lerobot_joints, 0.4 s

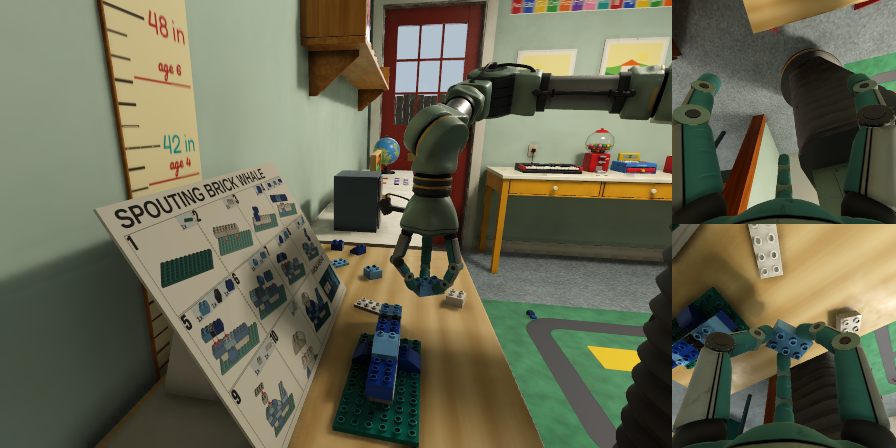R joints 96 37 -111 97 -112 86 19, 518 -203 80, 0 0 -100, -97 -25 0, 31, tips 0 -22 146, 21 12 146, -21 11 146. L joints 106 31 -71 123 -110 131 -34, 344 111 325, 0 0 -100, 10 -100 0, 142, tips 0 82 147, 71 -41 147, -71 -41 147. Torso joints 316. Base. Camera 676 350 334, -1 -96 -27, -100 1 0
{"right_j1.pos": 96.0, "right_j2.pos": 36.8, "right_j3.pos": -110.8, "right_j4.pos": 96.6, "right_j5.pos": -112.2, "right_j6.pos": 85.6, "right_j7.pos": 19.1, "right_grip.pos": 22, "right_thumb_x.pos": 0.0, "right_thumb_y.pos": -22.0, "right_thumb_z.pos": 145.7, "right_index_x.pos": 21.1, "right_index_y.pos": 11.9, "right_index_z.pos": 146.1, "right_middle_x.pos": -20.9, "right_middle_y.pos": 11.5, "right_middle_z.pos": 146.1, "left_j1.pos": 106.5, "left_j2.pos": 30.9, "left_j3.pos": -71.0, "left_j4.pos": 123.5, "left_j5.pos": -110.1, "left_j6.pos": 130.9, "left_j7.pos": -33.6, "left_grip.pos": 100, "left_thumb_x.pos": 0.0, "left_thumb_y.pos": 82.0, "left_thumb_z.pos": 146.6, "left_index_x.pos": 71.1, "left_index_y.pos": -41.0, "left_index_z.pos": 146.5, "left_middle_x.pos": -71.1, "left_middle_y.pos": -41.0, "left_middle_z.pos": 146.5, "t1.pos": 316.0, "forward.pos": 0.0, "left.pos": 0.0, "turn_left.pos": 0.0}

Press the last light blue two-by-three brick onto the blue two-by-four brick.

{"right_j1.pos": 99.8, "right_j2.pos": 19.1, "right_j3.pos": -110.0, "right_j4.pos": 79.0, "right_j5.pos": -104.1, "right_j6.pos": 90.2, "right_j7.pos": -14.5, "right_grip.pos": 11, "right_thumb_x.pos": 0.0, "right_thumb_y.pos": -9.5, "right_thumb_z.pos": 140.0, "right_index_x.pos": 2.5, "right_index_y.pos": 2.7, "right_index_z.pos": 137.4, "right_middle_x.pos": -3.1, "right_middle_y.pos": 1.9, "right_middle_z.pos": 137.1, "left_j1.pos": 106.5, "left_j2.pos": 30.9, "left_j3.pos": -71.0, "left_j4.pos": 123.5, "left_j5.pos": -110.1, "left_j6.pos": 130.9, "left_j7.pos": -33.6, "left_grip.pos": 100, "left_thumb_x.pos": 0.0, "left_thumb_y.pos": 82.0, "left_thumb_z.pos": 146.6, "left_index_x.pos": 71.1, "left_index_y.pos": -41.0, "left_index_z.pos": 146.5, "left_middle_x.pos": -71.1, "left_middle_y.pos": -41.1, "left_middle_z.pos": 146.5, "t1.pos": 316.0, "forward.pos": -0.1, "left.pos": -0.1, "turn_left.pos": 0.0}
